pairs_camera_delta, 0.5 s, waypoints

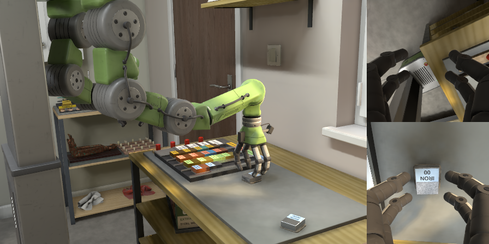R 225 156 1252, 4 97 23, 53 17 -83, 49, tips 19 -32 146, 18 33 147, -18 33 147, -18 -34 146. L -221 2 1642, 4 97 23, 100 -3 -6, 58, tips 18 38 147, 18 -37 147, -18 -37 147, -18 36 147. Base. Camera 498, -4 -97 -23

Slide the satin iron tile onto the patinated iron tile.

R: position x=+1 y=+19 z=+5 rotation rx=+0.0 ry=+0.0 rz=-0.1 grip=-27 thumb thumb_x=+0 thumb_y=+9 thumb_z=+0 index index_x=+0 index_y=-10 index_z=+0 middle middle_x=+0 middle_y=-10 middle_z=+0 ring ring_x=+0 ring_y=+10 ring_z=+0 | L: position x=+0 y=+0 z=+0 grip=+1 thumb thumb_x=+0 thumb_y=+0 thumb_z=+0 index index_x=+0 index_y=+0 index_z=+0 middle middle_x=+0 middle_y=+0 middle_z=+0 ring ring_x=+0 ring_y=+0 ring_z=+0 | base forward=+0 left=+0 turn_left=+0.0
